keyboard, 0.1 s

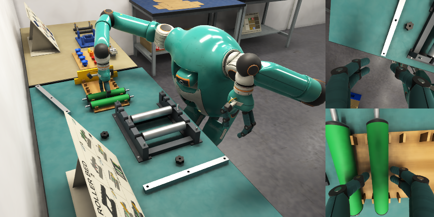R -276 733 1204, 0 100 0, -43 0 90, 46, tips 0 -32 145, 12 31 147, -12 31 147. L 260 574 733, -1 100 -1, -65 0 76, 46, tips 0 33 146, 12 -30 147, -12 -30 147. Base. Camera 765, 1 56 83, 100 -2 0

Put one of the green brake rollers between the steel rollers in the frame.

R> x9 thumb 0 3 0 index 0 -3 0 middle 0 -3 0
